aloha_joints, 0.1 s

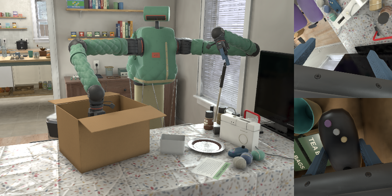R joints 99 55 -125 70 -74 65 -98, 873 -629 168, 0 1 -100, 95 30 0, 62. L joints 84 59 -68 129 -114 92 -68, 702 242 493, 57 0 -82, -59 69 -41, 110. Torso joints 743. Camera 2283 -823 709, -92 31 -25, 31 95 0
[1.472, 1.026, -1.181, 2.256, -1.992, 1.601, -1.185, 1.00, 1.726, 0.964, -2.185, 1.216, -1.297, 1.142, -1.712, 0.56, 0.743]

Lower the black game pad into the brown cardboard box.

[1.472, 1.027, -1.181, 2.256, -1.992, 1.601, -1.185, 1.00, 1.643, 0.941, -2.170, 1.174, -1.298, 1.082, -1.724, 0.51, 0.743]
